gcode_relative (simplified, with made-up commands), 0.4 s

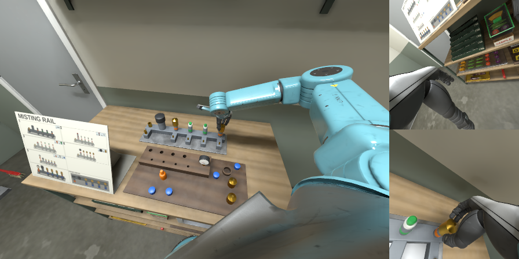R 467 -406 971, 0 0 -100, 36 -93 0, 40, tips 14 19 124, 24 74 125, 6 74 125. L 150 400 754, 0 0 -100, -100 0 0, 96, tips 15 12 123, 21 -106 124, 4 -106 125. Base. Head -30 46. Camera 116 -40 1437, 61 -35 -71, -50 -87 0

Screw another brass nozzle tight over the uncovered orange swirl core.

T1 G91 G1 X-0.5 Y0.2 Z-0.2 A0.1 B0.2 C45.9 S38.8
